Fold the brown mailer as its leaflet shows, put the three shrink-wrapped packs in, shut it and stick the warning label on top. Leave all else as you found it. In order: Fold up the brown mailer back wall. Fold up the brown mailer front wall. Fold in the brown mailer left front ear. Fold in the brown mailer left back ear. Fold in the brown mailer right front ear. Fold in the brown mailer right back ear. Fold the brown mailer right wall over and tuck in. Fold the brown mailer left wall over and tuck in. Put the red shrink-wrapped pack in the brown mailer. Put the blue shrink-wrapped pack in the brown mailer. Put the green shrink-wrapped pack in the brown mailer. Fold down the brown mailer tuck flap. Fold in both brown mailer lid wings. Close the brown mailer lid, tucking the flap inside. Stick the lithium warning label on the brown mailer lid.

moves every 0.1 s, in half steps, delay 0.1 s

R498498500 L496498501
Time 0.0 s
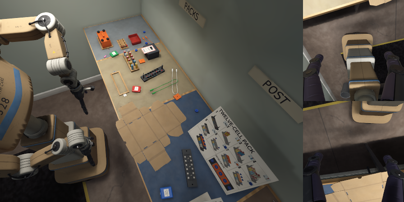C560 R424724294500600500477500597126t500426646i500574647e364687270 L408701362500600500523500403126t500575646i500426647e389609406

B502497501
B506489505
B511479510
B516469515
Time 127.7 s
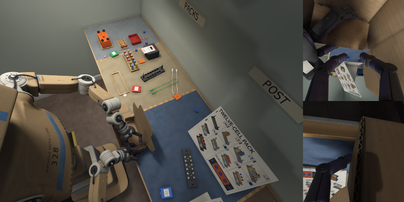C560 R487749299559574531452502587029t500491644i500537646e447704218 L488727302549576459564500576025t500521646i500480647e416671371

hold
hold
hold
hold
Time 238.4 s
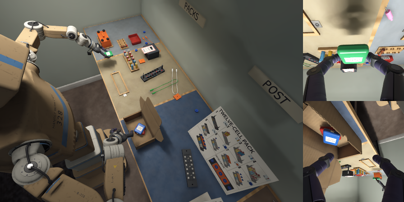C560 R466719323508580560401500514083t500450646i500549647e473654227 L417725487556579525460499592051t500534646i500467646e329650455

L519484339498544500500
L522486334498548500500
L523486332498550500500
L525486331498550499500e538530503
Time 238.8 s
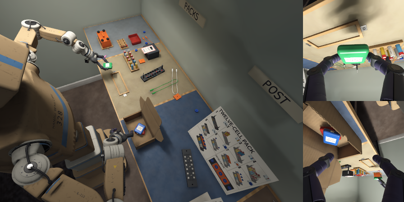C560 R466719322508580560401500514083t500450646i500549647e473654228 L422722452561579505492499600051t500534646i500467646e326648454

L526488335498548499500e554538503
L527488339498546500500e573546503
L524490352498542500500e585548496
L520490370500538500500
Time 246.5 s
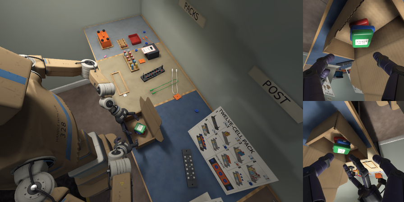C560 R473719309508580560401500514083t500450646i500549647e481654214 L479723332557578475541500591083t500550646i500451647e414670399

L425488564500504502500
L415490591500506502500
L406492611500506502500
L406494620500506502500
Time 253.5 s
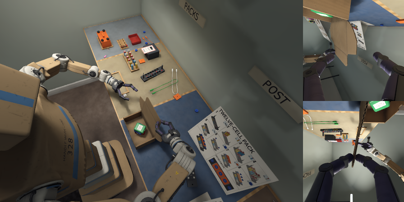C560 R519694326459542581410497456001t500493647i500511647e500647233 L475715385583513446551520584083t500550646i500450647e365676416

Rt500507496i500490495
Rt500515492i500479489
Rt500522487i500470481
Ri500471482
R497496495501500496500i500471482
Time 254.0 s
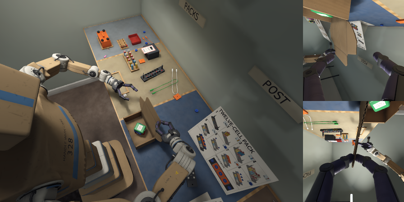C560 R519694326459542581410497456000t500495646i500508646e500647233 L475715385583513446551520584083t500550646i500450647e365676416

R495496495506500484500
R492496494514500472500
R490496494518498465500
R488496493521498460500
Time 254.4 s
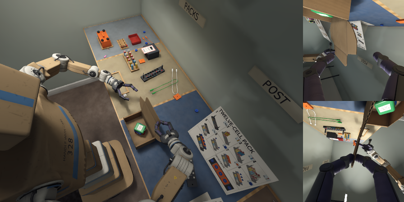C560 R519693326464542583411509456000t500495646i500508646e501649228 L475715385583513446551520584083t500550646i500450647e365676416

R486496493520500456500
R486498491520502454500
R481500490519502452500
R479502489519504450500
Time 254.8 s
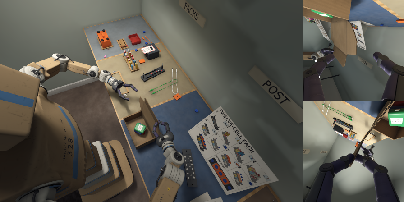C560 R516693324478538590421547461000t500494646i500509646e499652216 L475715385583513446551520584083t500550646i500450647e365676416

R477506489516506449500
R477508489515510451500
R474514488515512451500
R474520488514514449500
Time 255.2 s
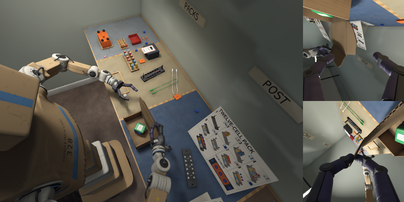C560 R512694322496532595442576472000t500494646i500509646e495657205 L475715385583513446551520584083t500550646i500450647e365676416

R475526490512516448500
R477532491513516452500
R480538493515516453500
R486542493517514453500
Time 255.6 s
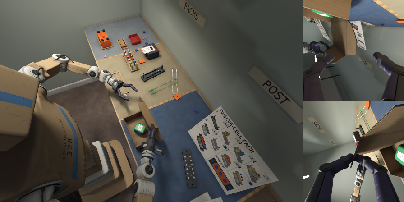C560 R508698320516519597472595486000t500494646i500508645e490665200 L475715385583513446551520584083t500550646i500450647e365676416

R493540496520506454500
R500538498521498452500
R504538499523488449500
R506536499519482452500
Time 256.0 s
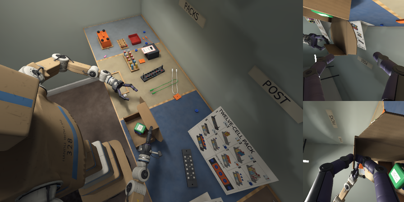C560 R507705320520496598506600503000t500495645i500508646e484678202 L475715385583514446551520584083t500550646i500450647e365676416

R504528499513484468500
R501516498502492489500
R495498495490502519500
R490486494479508542500e518460465
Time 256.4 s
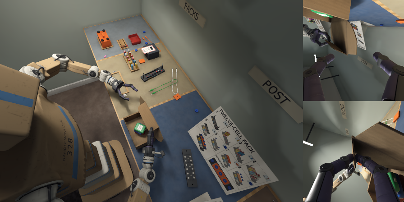C560 R508708321511487599522597511000t500495645i500508646e482684209 L475715385583514446551520584083t500550646i500450647e365676416

R490478494474510554500e522448462
R492476494474508556500e521446468
R497474497476504553500
R502474500477500551500
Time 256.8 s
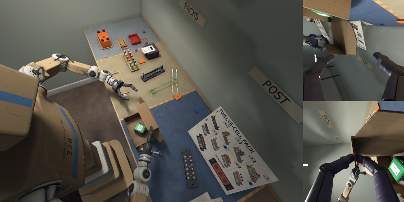C560 R507704320518510598485599493000t500495645i500508646e486674201 L475715385583513446551520584083t500550646i500450647e365676416

R504474501478496546500
R506472501480494544500
R506476501482496537500
R506480499488498528500
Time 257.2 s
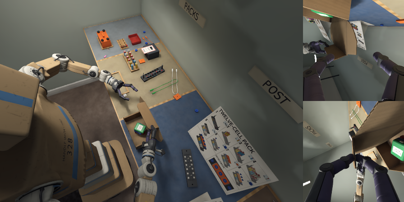C560 R508699321509530595454586478000t500495645i500508646e491663200 L475715385583513446551520584083t500550646i500450647e365676416

R501488498495498514500
hold
hold
Rt500518491i500473485 Lt500497500i500502500
Rt500508496i500487494 Lt500487500i500511500
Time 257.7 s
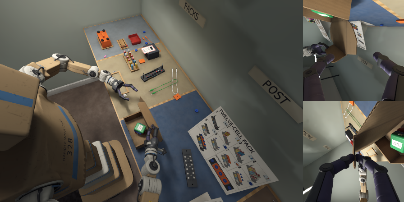C560 R508698321505534594446580474000t500495645i500508646e493659201 L475715385583513446551520584083t500550646i500450647e365676416

Rt500499500i500501500 Li500512500
Rt500497500i500502500 Li500512500
Rt500496500i500504500 Lt500491500i500512500
Rt500485500i500513500 Lt500489500i500512500
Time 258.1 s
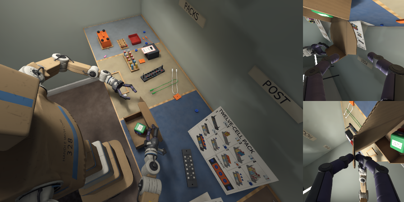C560 R508698320505534594447580474002t500492646i500511647e493659201 L475715385583514446551520584058t500538646i500463647e365676416

Rt500482500i500514500 Lt500489500i500511500
Rt500487500i500510500 Lt500496499i500507498
Rt500495500i500504500 Lt500499500i500502500
Lt500494499i500508498
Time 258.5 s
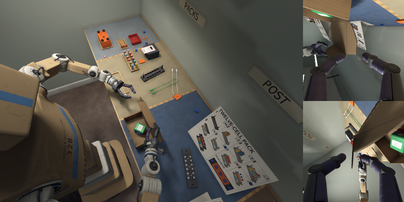C560 R508698320505534594447580474031t500475646i500523647e493659201 L475715385583514446551520584035t500527646i500475646e365676416

Lt500486496i500519494
Lt500499500i500501500
Li500494502
hold
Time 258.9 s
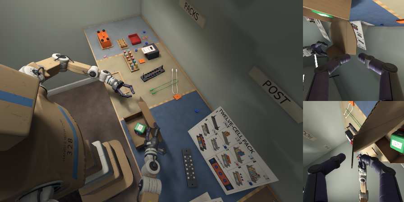C560 R508698321505534594447580474032t500475646i500524647e493659201 L475715385583514446551520584020t500520644i500483644e365676416

Lt500502501
R498496500
R498496499
R497492486
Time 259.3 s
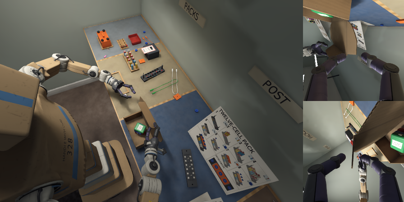C560 R508698321505534594447580474032t500475646i500524647e493659201 L475715385583514446551520584031t500524646i500477646e365676416

R493486471
R492480459
R495480452
R503486452501500504500
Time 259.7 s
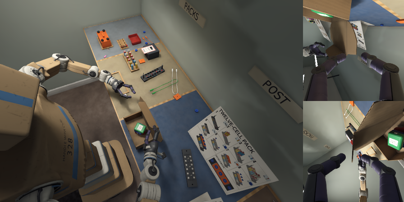C560 R508695314505534594446580474032t500475646i500524647e491657196 L475715385583513446551520584031t500524646i500477646e365676416

R510496458502502510500
R515504461506504523500
R519510460507508539500
R519514460511514555500
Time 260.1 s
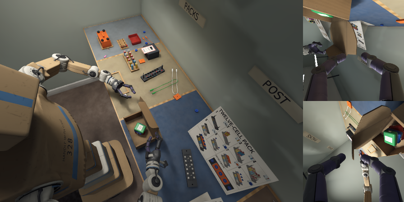C560 R510695305503532595436573477032t500475646i500524647e488655189 L475715385583514446551520584031t500524646i500477646e365676416

R519518458514518567500
R521522460516518574500 L501498496500502498500
R520526462516518576500 L506500490501502496500
R519528467516518576500 L513502487502502493500
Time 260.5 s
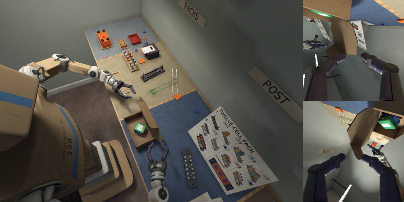C560 R515699297501524597406534493032t500475646i500524647e484658185 L475715384583513446552520583031t500524646i500477646e365676416

R517530469516518572500 L515502486502502493500
R515532476512516559500 L517500484502502493500
R510532483511512545500 L517500484502502493500
R506534499508508525500e503528520 L517500486
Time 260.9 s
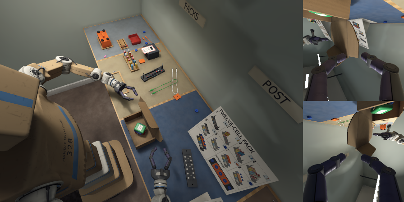C560 R519706291503515599401485506032t500475646i500524647e481664185 L479716381583510444554516583031t500524646i500477646e369679414

R504538517507504502500 L515500486
R503538538506500492500 L517502486
R500532551505500488500 L519500485
R499522556503502489500 L519500483
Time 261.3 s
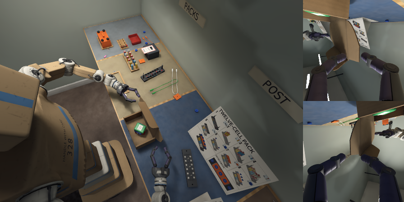C560 R521715296505510599402481506032t500475646i500524647e482672191 L483716378583509444554515583031t500524646i500477646e373681412

R500508549 L517500486
R501500537 L516498488
R500498527500500500500 L512498491
R498498517 L506496492
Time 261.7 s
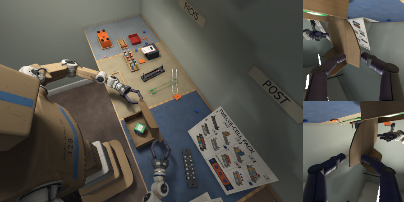C560 R521717306506508600401485507032t500475646i500524647e484677199 L487717375582509444554515583031t500524646i500477646e377683411

R498498507
hold
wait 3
L496498501
R500496500
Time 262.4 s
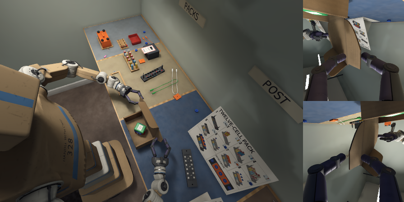C560 R521717308506508599401485507032t500475646i500524647e484678201 L488717375583509444554515583031t500524646i500477646e378683410

L498498500
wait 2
Rt500502500i500498500 Lt500498500i500502500
Rt500504500i500495500 Lt500495500i500504500
Rt500504500
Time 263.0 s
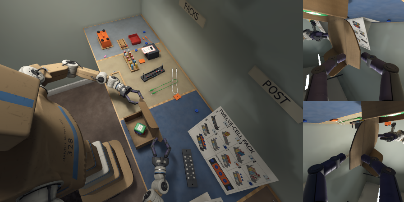C560 R521717308506508599401485507031t500476646i500523647e484678201 L488717375583509444554515583030t500524646i500477646e378683410

Rt500504500i500495500 Lt500495500i500504500
Rt500504500i500495500 Lt500495500i500504500
Rt500504500i500495500 Lt500495500i500504500
Rt500504500i500495500 Lt500495500i500504500
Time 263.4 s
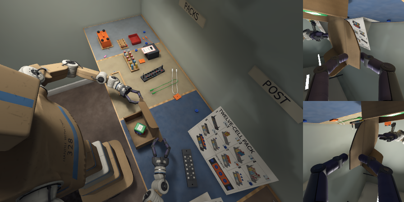C560 R521717308506508599401485507020t500481646i500518647e484678201 L488717375583509444554515583019t500518646i500482646e378683410

Rt500504500i500495500 Lt500495500i500504500
Rt500504500i500495500 Lt500501500i500504500
Rt500504500i500495500 Lt500502500i500504500
Rt500504500i500495500 Li500504500
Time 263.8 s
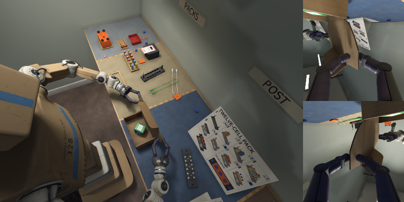C560 R521717308506508599401485507009t500486646i500512647e484678201 L488717375583509444554515583010t500513646i500486646e378683410

Rt500504500i500495500 Li500504500
Rt500501500i500497499 Li500504500
Rt500509496i500486493 Li500504500
Rt500516491i500475485 Li500505500
